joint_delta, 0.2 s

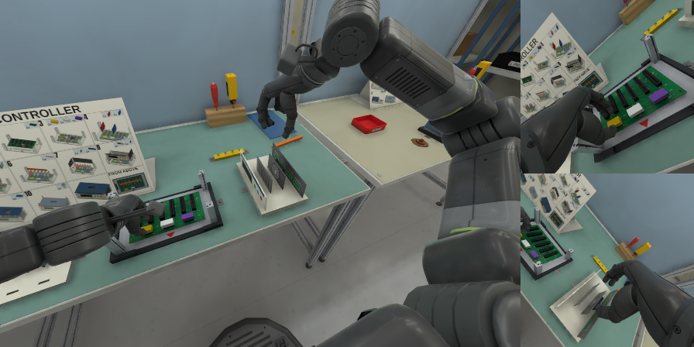R joints 106 60 -70 116 87 -85 37, 442 -219 271, 0 0 -100, 94 34 0, 46, tips 15 16 124, 24 77 125, 6 78 125, -10 40 66, -21 40 60. L joints 86 48 -91 130 40 -83 85, 444 145 62, 9 0 -100, -100 0 -9, 23, tips 15 -28 124, 24 -65 125, 6 -66 125, -10 -42 64, -21 -39 59. Torso joints 270. Base. Camera 98 -32 503, 65 -29 -70, -38 -92 2

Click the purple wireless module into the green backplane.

R500500500500500500500499t500500500i500500500m500500500r500500499l500500500 L489509495502484509501500t500500500i500500500m500501500r500501501l500500500 B500500500
